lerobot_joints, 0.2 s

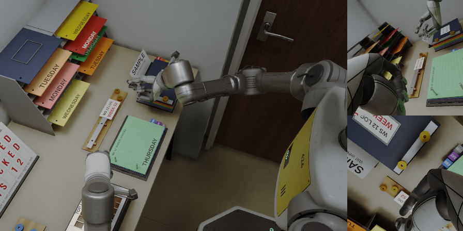R joints 24 35 -31 120 16 -87 -133, 672 -259 152, 97 1 -22, -22 0 -97, 0, tips 17 39 134, 17 62 136, 7 47 80, -11 43 71. L joints 82 62 -109 106 -12 -1 98, 618 89 161, 13 -23 -96, -49 83 -27, 0, tips 25 -66 94, 24 -59 110, 6 -43 69, -11 -41 63. Torso joints 777. Base. Camera 346 483 1128, 12 -56 -82, -95 -31 8
{"right_j1.pos": 23.8, "right_j2.pos": 35.5, "right_j3.pos": -31.2, "right_j4.pos": 119.8, "right_j5.pos": 16.3, "right_j6.pos": -87.2, "right_j7.pos": -132.9, "right_grip.pos": 0, "right_thumb_x.pos": 16.7, "right_thumb_y.pos": 39.3, "right_thumb_z.pos": 133.8, "right_index_x.pos": 17.5, "right_index_y.pos": 61.9, "right_index_z.pos": 135.8, "right_middle_x.pos": 7.1, "right_middle_y.pos": 47.2, "right_middle_z.pos": 79.5, "right_ring_x.pos": -10.7, "right_ring_y.pos": 43.3, "right_ring_z.pos": 71.2, "left_j1.pos": 82.0, "left_j2.pos": 61.7, "left_j3.pos": -109.4, "left_j4.pos": 106.1, "left_j5.pos": -12.1, "left_j6.pos": -0.8, "left_j7.pos": 98.4, "left_grip.pos": 0, "left_thumb_x.pos": 24.8, "left_thumb_y.pos": -65.9, "left_thumb_z.pos": 94.2, "left_index_x.pos": 23.9, "left_index_y.pos": -58.5, "left_index_z.pos": 109.7, "left_middle_x.pos": 5.9, "left_middle_y.pos": -43.2, "left_middle_z.pos": 69.3, "left_ring_x.pos": -10.9, "left_ring_y.pos": -41.1, "left_ring_z.pos": 63.0, "t1.pos": 776.6, "forward.pos": 0.0, "left.pos": 0.0, "turn_left.pos": 0.0}

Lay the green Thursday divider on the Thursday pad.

{"right_j1.pos": 27.2, "right_j2.pos": 38.1, "right_j3.pos": -27.7, "right_j4.pos": 111.7, "right_j5.pos": 21.6, "right_j6.pos": -81.6, "right_j7.pos": -136.9, "right_grip.pos": 0, "right_thumb_x.pos": 17.1, "right_thumb_y.pos": 39.1, "right_thumb_z.pos": 133.9, "right_index_x.pos": 17.5, "right_index_y.pos": 61.8, "right_index_z.pos": 135.8, "right_middle_x.pos": 7.1, "right_middle_y.pos": 47.2, "right_middle_z.pos": 79.6, "right_ring_x.pos": -10.6, "right_ring_y.pos": 43.4, "right_ring_z.pos": 71.0, "left_j1.pos": 82.1, "left_j2.pos": 61.8, "left_j3.pos": -109.4, "left_j4.pos": 106.1, "left_j5.pos": -12.0, "left_j6.pos": -0.7, "left_j7.pos": 98.4, "left_grip.pos": 0, "left_thumb_x.pos": 23.8, "left_thumb_y.pos": -64.9, "left_thumb_z.pos": 104.2, "left_index_x.pos": 23.1, "left_index_y.pos": -51.2, "left_index_z.pos": 74.8, "left_middle_x.pos": 5.9, "left_middle_y.pos": -43.1, "left_middle_z.pos": 69.3, "left_ring_x.pos": -10.9, "left_ring_y.pos": -41.1, "left_ring_z.pos": 63.0, "t1.pos": 776.3, "forward.pos": -0.1, "left.pos": -0.1, "turn_left.pos": 0.0}
